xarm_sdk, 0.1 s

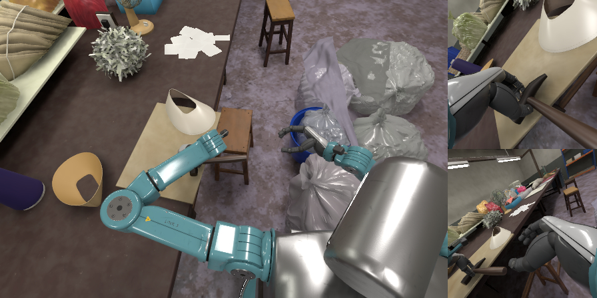R 539 152 125, -17 94 -31, 99 17 -4, 47, tips 15 16 124, 21 78 125, 4 78 125. L 454 465 42, -7 -1 -100, -22 -98 3, 27, tips 14 -27 124, 21 -72 125, 4 -66 125. Camera 121 248 785, 48 13 -87, 17 -98 -6
right.set_servo_cartesian([539.4, 152.0, 124.6, -172.6, -71.9, 92.5])
right.set_gripper_position(417)
right.move_thumb(15.0, 15.8, 124.2)
right.move_index(21.0, 77.6, 125.1)
right.move_middle(4.2, 78.1, 125.1)
left.set_servo_cartesian([453.8, 465.4, 42.4, 178.3, 3.9, -12.7])
left.set_gripper_position(237)
left.move_thumb(14.5, -27.1, 124.3)
left.move_index(20.9, -71.8, 125.4)
left.move_middle(3.5, -65.9, 124.7)

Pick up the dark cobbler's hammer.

right.set_servo_cartesian([537.5, 177.2, 118.9, -171.6, -69.3, 95.0])
right.set_gripper_position(419)
right.move_thumb(15.2, 15.5, 124.2)
right.move_index(21.0, 77.3, 125.2)
right.move_middle(4.2, 77.7, 124.6)
left.set_servo_cartesian([452.8, 463.3, 34.9, 177.9, 4.2, -12.6])
left.set_gripper_position(109)
left.move_thumb(17.7, -57.5, 112.4)
left.move_index(20.1, -50.8, 119.4)
left.move_middle(4.2, -57.5, 121.8)
